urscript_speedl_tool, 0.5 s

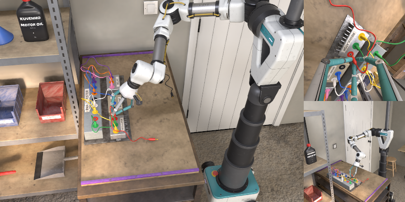R -162 1135 1083, -46 89 0, -87 -46 -16, 9, tips 0 -13 197, 9 5 198, -8 3 198. Base. Camera 1229, 1 70 72, 100 -2 0

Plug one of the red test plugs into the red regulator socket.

speedl(in_tool([0.003, -0.009, 0.017, 0.00, 0.00, 0.00]), a=5)
rq_move(255)
set_thumb([0.000, 0.000, 0.000])
set_index([0.000, 0.000, 0.000])
set_middle([0.000, 0.000, 0.000])
set_base([0.000, 0.000, 0.000])
